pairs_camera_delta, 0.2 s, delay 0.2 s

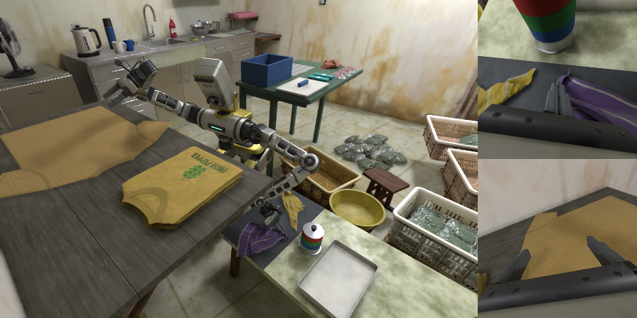R -538 -243 1018, -74 66 -12, -54 -47 69, 110. L 214 353 1213, 58 78 24, -69 62 -38, 2. Base. Camera 1003, -2 -83 -56

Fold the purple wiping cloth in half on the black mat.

R: position x=+0 y=+0 z=+0 | L: position x=+0 y=+0 z=+0 rotation rx=+0.1 ry=+0.3 rz=-0.4 grip=+17 | base forward=+0 left=+0 turn_left=+0.0
